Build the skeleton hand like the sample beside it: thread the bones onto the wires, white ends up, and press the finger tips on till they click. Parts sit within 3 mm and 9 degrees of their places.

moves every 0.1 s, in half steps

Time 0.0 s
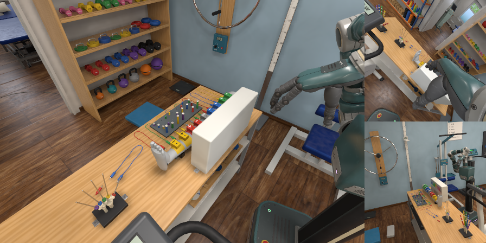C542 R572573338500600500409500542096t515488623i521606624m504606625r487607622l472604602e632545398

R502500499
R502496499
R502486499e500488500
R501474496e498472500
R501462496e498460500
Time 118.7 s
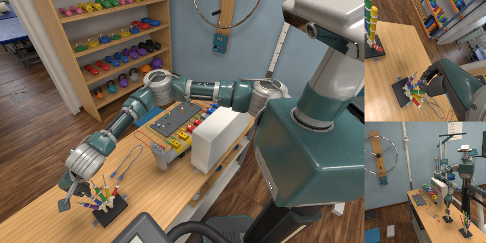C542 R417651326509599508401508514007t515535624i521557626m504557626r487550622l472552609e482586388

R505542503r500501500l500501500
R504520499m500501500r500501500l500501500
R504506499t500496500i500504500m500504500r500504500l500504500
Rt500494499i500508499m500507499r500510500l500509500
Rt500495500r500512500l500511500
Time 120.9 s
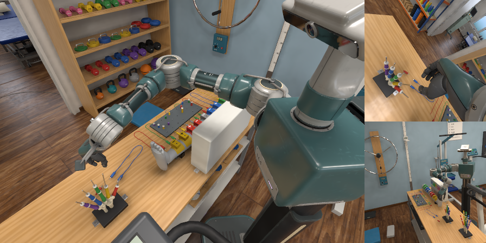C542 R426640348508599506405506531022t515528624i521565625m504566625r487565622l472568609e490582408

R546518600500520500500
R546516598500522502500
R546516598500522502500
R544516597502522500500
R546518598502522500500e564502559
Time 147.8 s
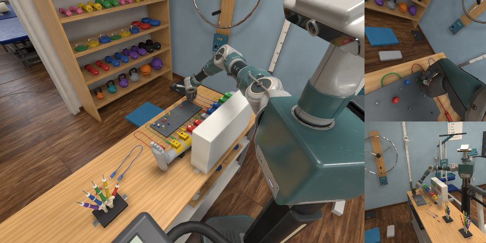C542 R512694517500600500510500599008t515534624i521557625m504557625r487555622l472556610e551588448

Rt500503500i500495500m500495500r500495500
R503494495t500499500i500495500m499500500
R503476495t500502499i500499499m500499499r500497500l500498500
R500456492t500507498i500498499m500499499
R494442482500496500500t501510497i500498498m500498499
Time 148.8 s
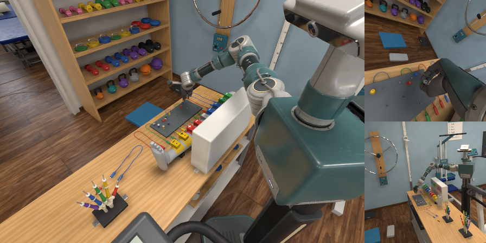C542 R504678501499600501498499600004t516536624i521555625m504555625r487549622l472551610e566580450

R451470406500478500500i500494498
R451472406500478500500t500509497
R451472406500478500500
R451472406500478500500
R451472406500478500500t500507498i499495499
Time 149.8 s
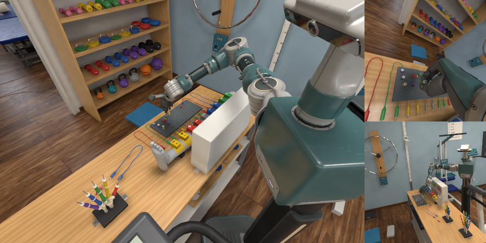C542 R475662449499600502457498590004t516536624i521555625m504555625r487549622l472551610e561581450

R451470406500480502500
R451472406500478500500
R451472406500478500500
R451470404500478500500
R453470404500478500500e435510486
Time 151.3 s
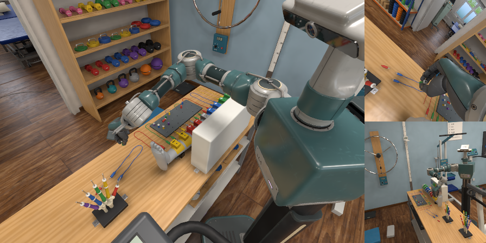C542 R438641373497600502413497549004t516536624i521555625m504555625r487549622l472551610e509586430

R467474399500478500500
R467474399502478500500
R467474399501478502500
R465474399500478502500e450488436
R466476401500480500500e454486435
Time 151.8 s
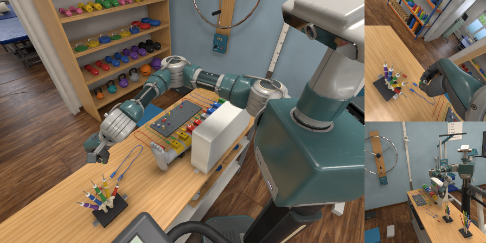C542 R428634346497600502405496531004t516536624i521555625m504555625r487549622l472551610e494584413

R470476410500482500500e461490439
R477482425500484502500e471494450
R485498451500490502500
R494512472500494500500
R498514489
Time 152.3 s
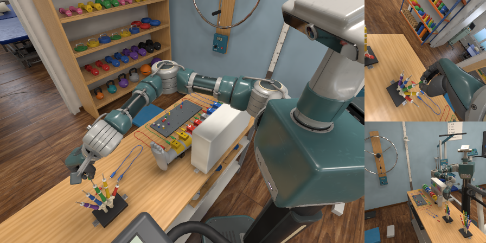C542 R423633332497600502402496520004t516536624i521555625m504555625r487549622l472551610e487583401

hold
R502500499500500502500
R503498497
hold
hold
R500502500499500498500
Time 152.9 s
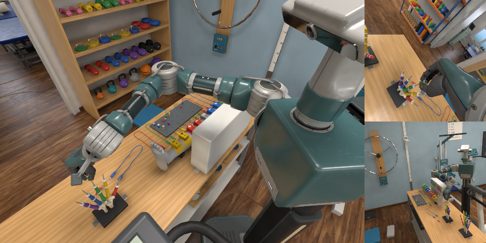C542 R423634332496600502402496520004t516536624i521555625m504555625r487549622l472551610e487584401

R498506501497500495500
R498510501
R502512499
R505510497
R503510497
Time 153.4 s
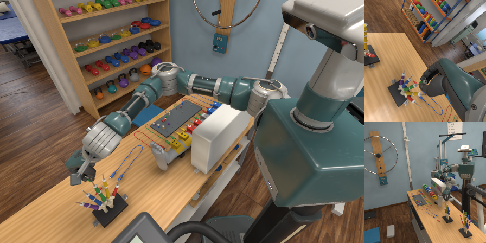C542 R423636332498600500402498521004t516536624i521555625m504555625r487549622l472551610e487585401

R502508499
R502506499
hold
hold
R502512499
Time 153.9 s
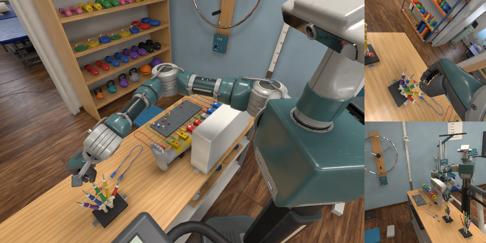C542 R423638332498600500402498521004t516536624i521555625m504555625r487549622l472551610e487586401

R502526499t500505499i500498500
R502534499t500502500i500499500m500499500
R503530497t500499500i500500499m500501500
R503518497t500499500i500501500m500501500r500502500l500502500
Rt500498500i500502500m500502500r500503500l500503500
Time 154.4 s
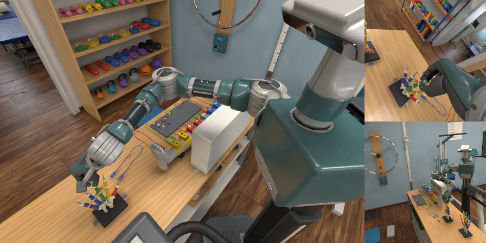C542 R423645332498600500402498521007t516534624i521556625m504556626r487550622l472552610e487590401

Rt500498500i500503500m500503500r500504500l500504500
Rt500496500i500504500m500505500r500504500l500504500
Rt500498500r500503500l500503500
Ri500504500m500504500r500506500l500506500
Rr500509500l500509500
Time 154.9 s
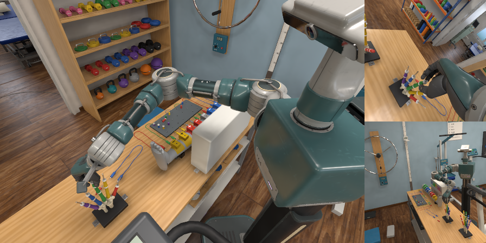C542 R423645332498600500402498520015t515531624i521561625m504562626r487556622l472558610e487590401

hold
hold
hold
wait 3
R502498500
hold
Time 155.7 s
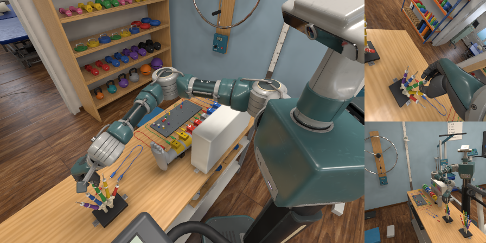C542 R423645333498600500402498521017t516531624i521563625m504563626r487563622l472565610e487590401

hold
hold
R503480497t499499500i500501500r500501500
R504462499m500501499l500501500e498474500
R507458512500506500500e502476507
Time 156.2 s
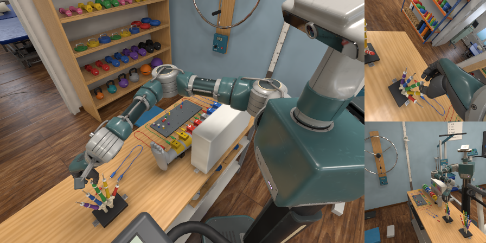C542 R423640333498600500402498521018t515530624i521563625m504563625r487564622l472566610e487587401

R514470528500514498500t500499500m500501500e507486514
R521490548500522498500e515498530
R526504564500530500500e521502540
R530512573500534500500
R531512577502536500500
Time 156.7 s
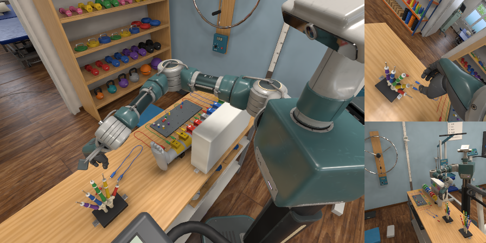C542 R429639349499600500410499544019t515530624i521563625m504564625r487564622l472566610e491586409

R533514578502536500500
R533514578500536500500
R533514578500538500500e530502538
R533516578500538500500
R533514578500536500500
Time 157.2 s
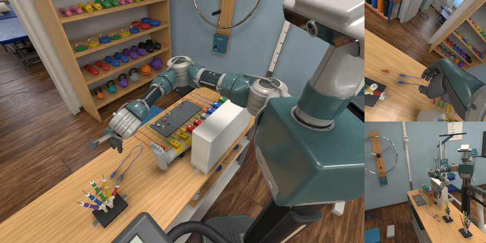C542 R437643370499600501431499572019t515530624i521563625m504564625r487564622l472566610e499588420

R533514578500536498500
R532514580500536498500
R531516577500536500500
R531518577500538500500e536502531
R531520575500538500500e534498529
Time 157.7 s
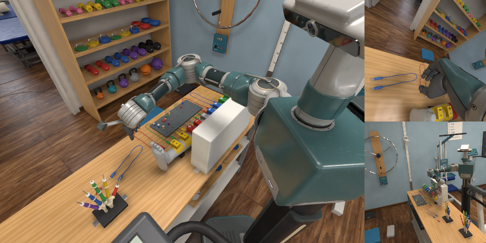C542 R445648392499600500459499591019t515530624i521563625m504564625r487564622l472566610e509590429

R531520577502536500500
R531522577502536500500
R529524577500536500500
R529526575500536500500
R527526574500538500500
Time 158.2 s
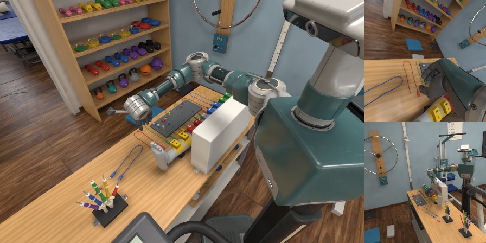C542 R452654411499600501488499599019t515530624i521563625m504564625r487564622l472566610e518591436

R527528574500538500500
R527528574500536500500
R529530577500536500500e520500511
R527530576500536500500e520496511
R527530574500536500500
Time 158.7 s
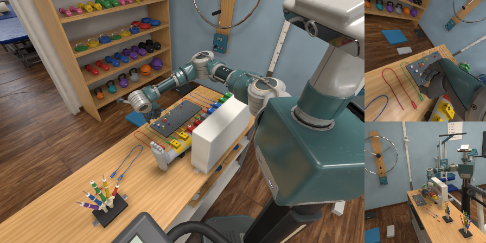C542 R459663434499600500526500597019t515530624i521563625m504564625r487564622l472566610e525591440

R528530573500536500500
R527530574500538500500
R527530574500538500500
R527530574502536500500
R527530574502536500500
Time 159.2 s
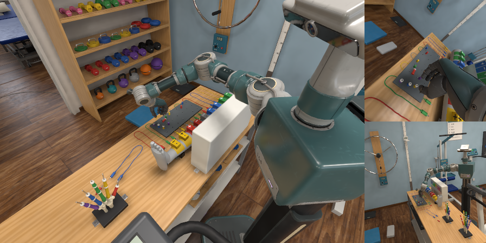C542 R466671454500600501557500582019t515530624i521563625m504564625r487564622l472566610e528593441

R527530574500536500500
R527530574500536500500
R528534573500536500500
R524542563500532500500
R520550552500526500500
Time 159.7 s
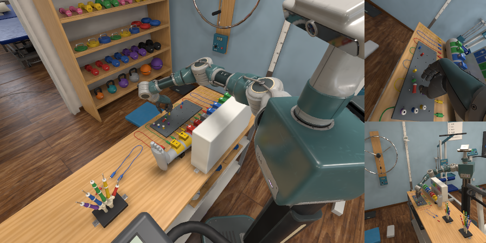C542 R472682474500600500580500560019t515530624i521563625m504564625r487564622l472566610e525598439

R513552530502516500500e467530474
R508544510
R504524501
R504506499500500500500
hold
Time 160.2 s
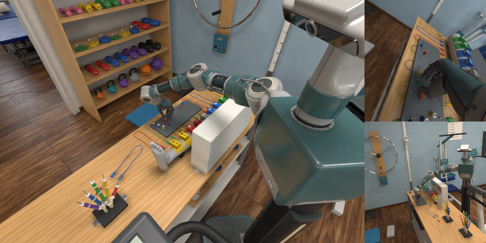C542 R473690477500600500583500556019t515530624i521563625m504564625r487564622l472566610e521603435

hold
hold
hold
R501496496
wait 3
R503476497500498500500t500499500i500502500m500501500r500501500l500501500
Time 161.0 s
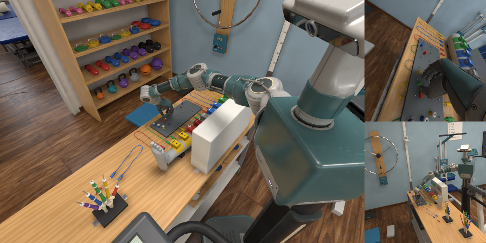C542 R473689477500600500583500556019t515530624i521564625m504564625r487564622l472566610e521603435

R501460494500494500500r500502500l500502500
R499464487500484500500t500499500
R496480481500474500500
R493492478500468500500
R492498475500466500500
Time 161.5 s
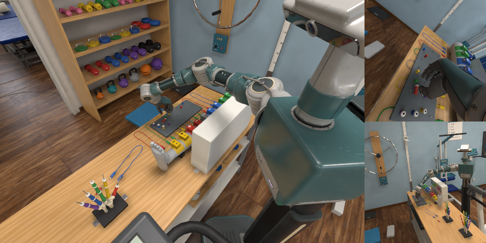C542 R471683473500600500569500572022t515529624i521565625m504565625r487566622l472568610e526598439

R494498474500464500500
R494498474500462500500
R494498476500462500500
R492498475500464500500
R494498476500464500500
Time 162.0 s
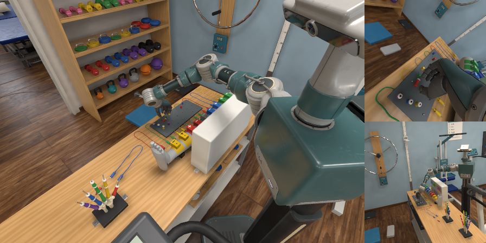C542 R469683467501600500544499590022t515529624i521565625m504565625r487566622l472568610e531596442

R494498476500464502500
R494498476500464502500
R492498475500464500500
R492498475500464500500
R492498475500464500500
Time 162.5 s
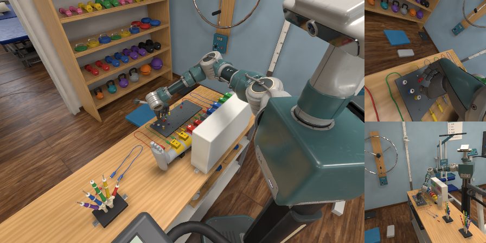C542 R466683461500600500509500600022t515529624i521565625m504565625r487566622l472568610e535594444

R494498476500464500500
R494500476500464500500
R495500478500466500500e511490505
R495504480500470500500e503490503
R496518485500480502500e498500500
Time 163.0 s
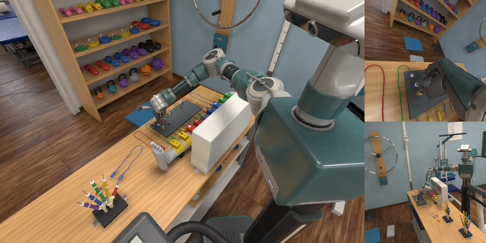C542 R464684455501600500478500598022t515529624i521565625m504565625r487566622l472568610e538592445

R498530491500490502500
R503524497
hold
R502498499500500500500
hold
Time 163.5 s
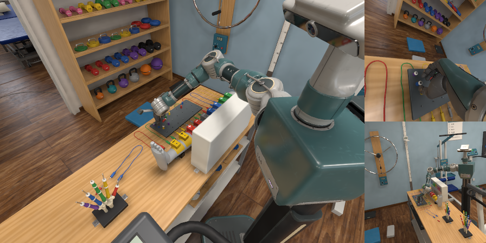C542 R464688454500600500475500597022t515529624i521565625m504565625r487566622l472568610e537593445

hold
R502510499i500499500r500499500l500499500
R502522499t500503500i500498500m500497500r500497500l500496500
R502528499i499499500m500499500r500496500
R502528499t501507498i499497499m500498499r500494500l500494500
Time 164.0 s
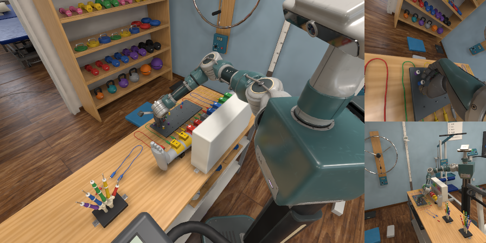C542 R464693455500600500476500597018t515531624i521564625m504563625r487563622l472565610e536595444

R503520497t500504500i500496500m500495500l500495500
R501508496t500503500i500496500r500494500l500494500
Rm500495500r500494500l501494500
Rt500503500i500496500m500495500r500494500l501494500
Rt500503500i500496500m500495500r500494500l500495499
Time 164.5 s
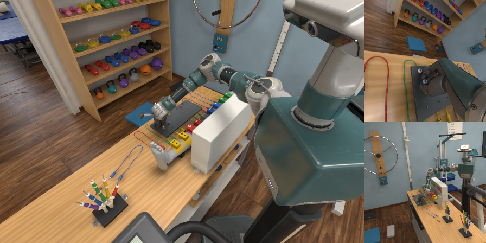C542 R464695454500600500476500597007t515535624i521559625m504557626r487554622l473555610e535596443

Rt500504500i500496500m500495500
R502494499t500501500i500499500m500499500r500498500
R502478499t500505498i500498499m500499499
R501458496t501510496i500496498m500498498
R495438486500496500500t501512496i500495498m501497498
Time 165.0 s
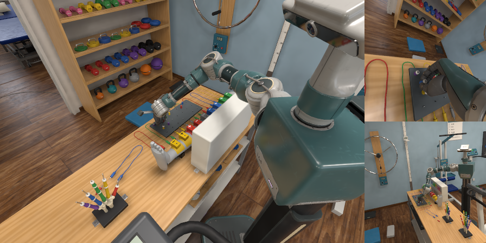C542 R464689454500600500475500597004t516538624i521558625m504556626r487551622l472553609e537594444

R487428470500492498500t500510497
R473432448500486498500t500505499
R464442429502480499500t500506498m500496498
R458446420502476499500t500506498
R458446418500476498500i499496499
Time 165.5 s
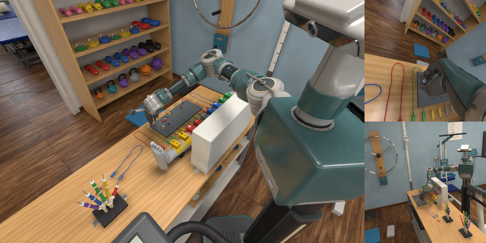C542 R455673438502600501460499591004t516537624i521557625m504556625r487551622l472553609e536592444

R458444418500476498500e466494488
R459444416503476497500
R457446413503476497500
R458450412500476498500
R458452412500476498500
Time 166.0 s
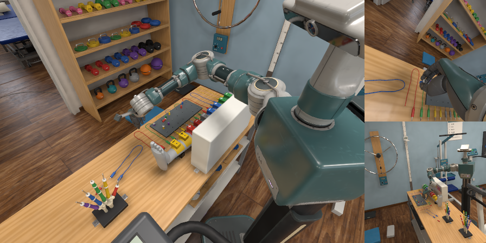C542 R443659416504600503441499580004t516537624i521558625m504556625r487551622l472553609e525591440

R460454410500476498500
R460458408500476498500e446490468
R461460406502474499500
R461462406502474499500
R461468404500476498500
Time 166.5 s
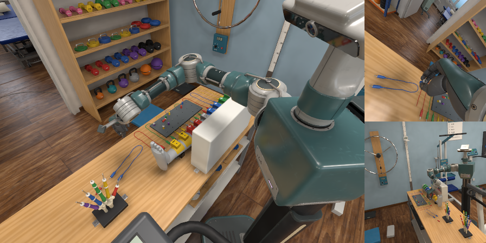C542 R432649391505600506424500565004t516537624i521558625m504556625r487551622l472553609e510590430

R462470402500476498500
R462470400502476499500
R464472401502476499500e443490439
R464474401500476498500e447490438
R464474401500476498500e451488437
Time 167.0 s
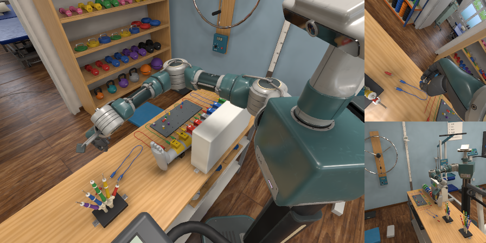C542 R422642365506599508411501546004t516537624i521557625m504556625r487551622l472553609e496588415

R464474401500476498500
R464474401502476499500
R467476399502476499500
R480480396500476498500
R494484396500476498500e473490434
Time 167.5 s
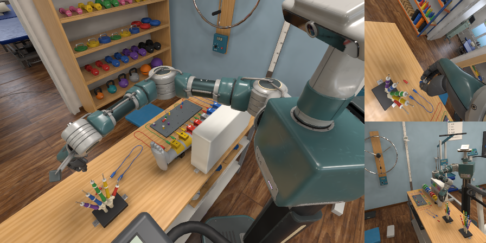C542 R413636339506599511403503525004t516537624i521557625m504556625r487551622l472553609e485586396

R510490408500478500500
R518498424502482500500
R520512451500488500500t499506498i500495498m500497499
R512520474500494500500
R506516491
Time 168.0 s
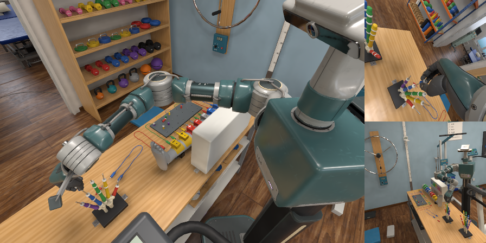C542 R416638325505599512401503514004t515537624i521557625m504556625r487551622l472553609e482586387

hold
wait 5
R504500499
hold
hold
hold
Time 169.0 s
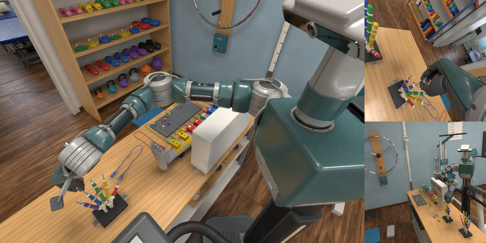C542 R417639325505599512401503514004t515537624i521557625m504556626r487551622l472553609e482587387

R500500498500500498500
R500504500499500496500
R502508500497500497500
R504510501
R504510501
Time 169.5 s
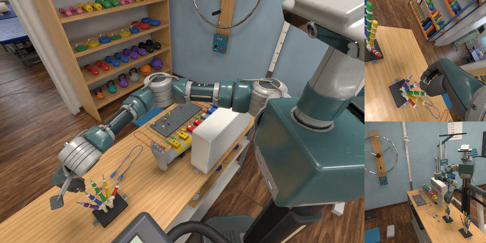C542 R417640325507599511401505514004t515537624i521557625m504556626r487551622l472553609e482588387

R502510499
R502508499
hold
hold
hold
R504512499
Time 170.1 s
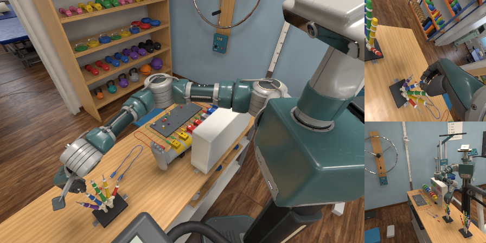C542 R417642325507599511401505514004t515537624i521557625m504556626r487551622l472553609e482589388

R506526501t500505499i500497499
R506534501t500502500i500499500m500499500
R504528501t500499500i500501500m500501500
R504518501i500501500m500502500r500502500l500502500e500500500
Rt500498500i500502500m500502500r500503500l500503500e499496498
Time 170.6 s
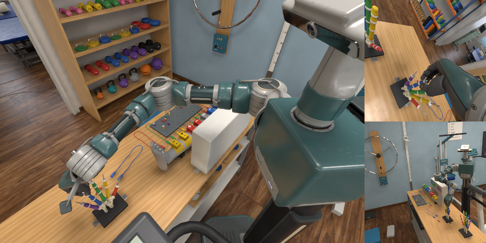C542 R417649326507599511401506514006t515536624i521558625m504556626r487551622l472553609e482592388

Rt500498500i500503500m500503500r500504500l500504500
Rt500496500i500504500m500504500r500504500l500504500
Rm500505500r500506500l500507500
Rr500509500l500508500
Rr500507500
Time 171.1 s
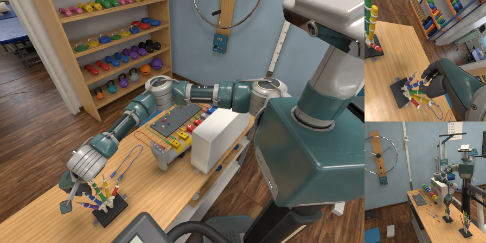C542 R417649326507599511401505514016t515532624i521562625m504562626r487559622l472562609e482591388

hold
hold
R501478496t500498500i500502500m500501499r500502500l501502500
R499460496t500497500i500503500m500502499l501503500
R494456509500502500500r500502500
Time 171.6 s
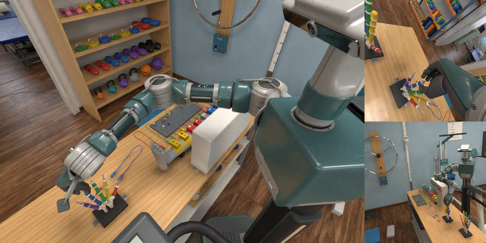C542 R417645326507599511401505514019t515530624i522564625m503564625r487565622l473566609e482590388

R489464528500504500500
R484478556500506500500
R487494579500508502500
R497504596498512501500e527502566
R512510602498512501500e532500572
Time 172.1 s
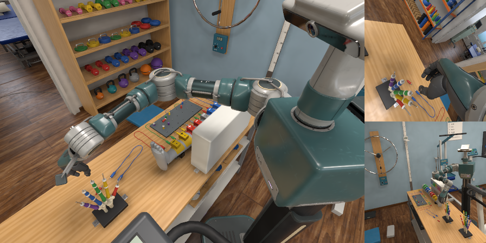C542 R414641342507599509402505520022t515528624i522565625m503565625r487566622l473568609e486588399

R527514599499512504500e541502578
R538518598499512504500
R542520597500512502500
R542518597498512501500
R542520597498512501500
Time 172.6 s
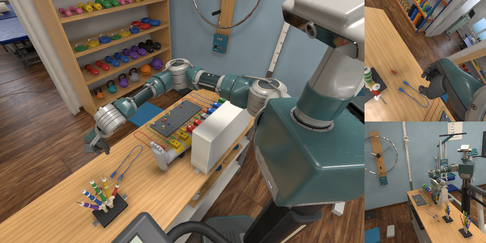C542 R422645369505600507405503531022t515528624i522565625m503565625r487566622l473568609e499590420

R544520597500512502500e563502563
R542520597500512502500e566494559
R542522597500512502500
R541526596498512501500
R541528596498512501500
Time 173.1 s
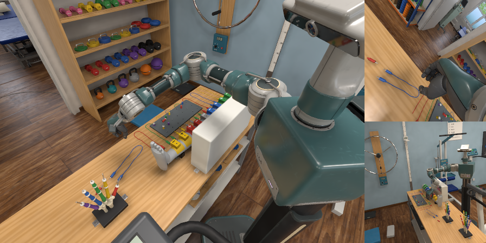C542 R432651393504600505408502540022t515528624i522565625m503565625r487566622l473568609e517590435

R539530594500512502500
R539532594500512502500
R537536593498512501500
R537540593498514501500
R538542591500514502500
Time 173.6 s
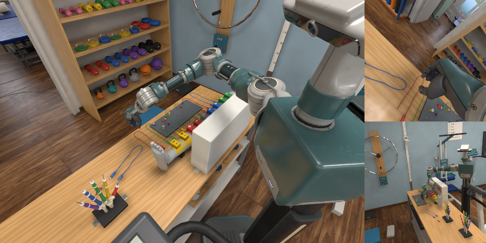C542 R443661421503600502414502551022t515528624i522565625m503565625r487566622l473568609e534589444

R536544591500512502500
R536546591500512502500
R536546591499512504500
R536546589499512504500
R533548586500512502500
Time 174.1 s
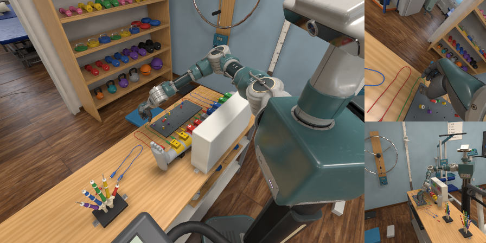C542 R451672444501600501420500560022t515528624i522565625m503565625r487566622l473568609e544588447

R528554573500510502500
R522560555500508502500
R515556530e479512495
R507546512
R502522500
